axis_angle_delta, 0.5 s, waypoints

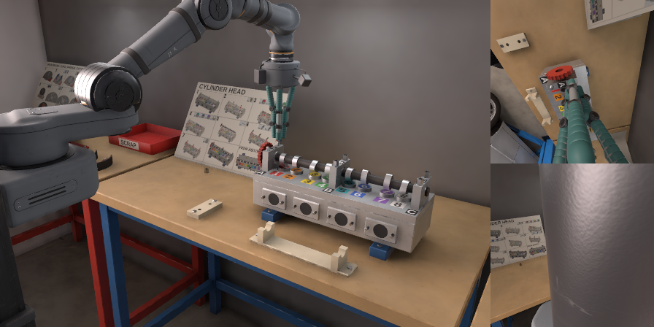R 665 -171 1024, -1 0 -100, 88 48 -1, 12. Base. Camera -325 -783 1359, 76 56 -34, 59 -81 0

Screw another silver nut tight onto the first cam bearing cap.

position: 0.0 0.1 -0.5; rotation: -0.04 0.23 -0.97 0.1; gripper: 0.7
base: 0.0 0.0 0.0
